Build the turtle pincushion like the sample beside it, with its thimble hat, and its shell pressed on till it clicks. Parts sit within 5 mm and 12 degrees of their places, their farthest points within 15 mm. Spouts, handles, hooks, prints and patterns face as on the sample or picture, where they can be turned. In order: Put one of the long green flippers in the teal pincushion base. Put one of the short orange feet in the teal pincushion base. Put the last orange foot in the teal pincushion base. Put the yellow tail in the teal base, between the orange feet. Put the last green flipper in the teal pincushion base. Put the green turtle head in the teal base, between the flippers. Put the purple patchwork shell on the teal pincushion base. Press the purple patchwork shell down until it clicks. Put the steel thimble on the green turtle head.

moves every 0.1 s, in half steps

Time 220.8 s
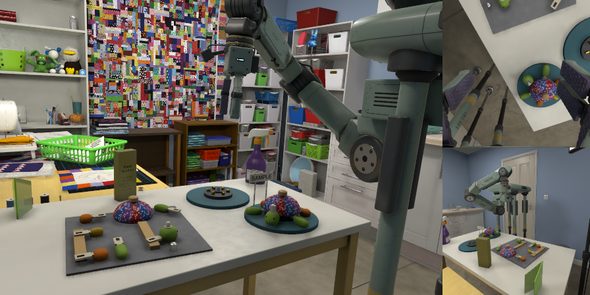C510 R506516451491600497491502600100e560495518

R439582542501524520460
R436582542502524522460e516546529
R436582542503524523460e513546525
R435584543503524523460
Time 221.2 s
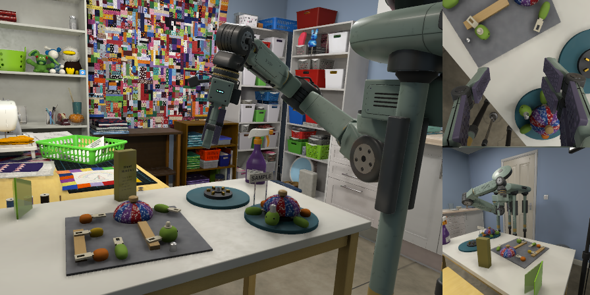C510 R493534460477597501507500600063e563505524

R436582545503524523467
R437582544503522523500
R439582542505522522500
R436584542505524522500
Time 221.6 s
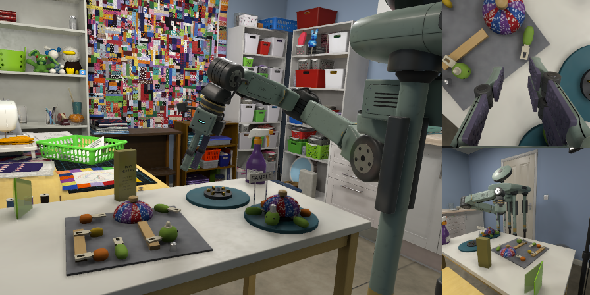C510 R482549468465593508521500598032e565512527

R438582541506524521500
R442582540505522519500e484544503
R454568532504516515500
R467550522503512510500
